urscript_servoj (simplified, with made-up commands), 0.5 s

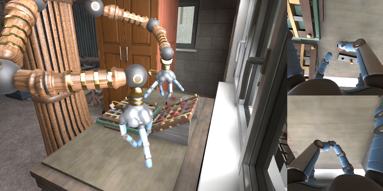R joints 67 54 -95 99 53 -91 -7, 628 -363 88, 0 0 -100, 77 64 0, 0, tips 0 -9 178, 131 0 169, 0 7 178, -131 0 169. L joints 41 77 -115 101 71 -69 21, 623 162 94, 0 -1 -100, -70 71 0, 34, tips 0 27 179, 146 0 157, 0 -27 179, -146 0 157. Torso joints 458. Base. Camera 845 -893 531, -31 87 -38, 94 33 -1
right: servoj([1.1730, 0.9412, -1.6552, 1.7218, 0.9316, -1.5932, -0.1210])
right: rq_move(255)
right: set_thumb([0.000, -0.009, 0.178])
right: set_index([0.131, 0.000, 0.169])
right: set_middle([0.000, 0.007, 0.178])
right: set_ring([-0.131, 0.000, 0.169])
left: servoj([0.7204, 1.3437, -2.0004, 1.7670, 1.2437, -1.2025, 0.3610])
left: rq_move(210)
left: set_thumb([0.000, 0.027, 0.179])
left: set_index([0.146, 0.000, 0.157])
left: set_middle([0.000, -0.027, 0.179])
left: set_ring([-0.146, 0.000, 0.157])
set_torso([0.458])
set_base([0.000, 0.000, 0.0000])

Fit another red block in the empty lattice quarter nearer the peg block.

right: set_thumb([0.000, -0.006, 0.177])
right: set_middle([0.000, 0.004, 0.176])
left: servoj([0.7242, 1.3355, -2.0316, 1.6729, 1.2627, -1.1507, 0.1263])
left: rq_move(211)
left: set_thumb([0.000, 0.028, 0.179])
left: set_index([0.147, 0.000, 0.157])
set_base([0.000, 0.000, 0.0001])
